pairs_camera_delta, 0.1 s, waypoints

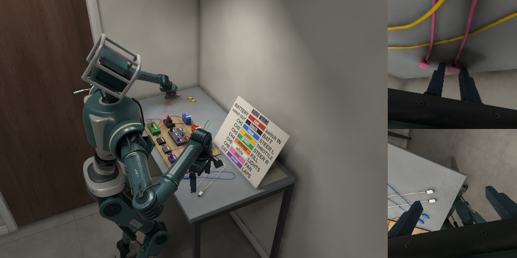R 28 204 1291, 0 82 57, -48 50 -72, 110. L -155 -249 2278, 18 30 94, -96 -17 24, 25. Base. Camera 1109, -1 -82 -57

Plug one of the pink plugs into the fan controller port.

R: position x=-1 y=+0 z=+0 rotation rx=+0.0 ry=-0.4 rz=-0.3 | L: position x=+0 y=+0 z=+0 rotation rx=+0.0 ry=+0.7 rz=-0.1 grip=-25 | base forward=+0 left=+0 turn_left=+0.0
